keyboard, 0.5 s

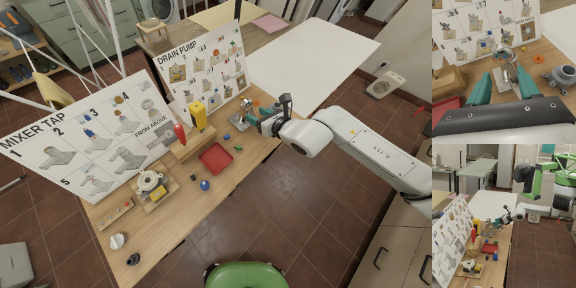R 151 441 351, -39 51 77, 88 -4 48, 51. Base. Head 0 63. Camera 573, 0 89 45, 100 0 0

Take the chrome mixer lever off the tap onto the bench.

> a7 r8 w15 i15 q2 j6 z18
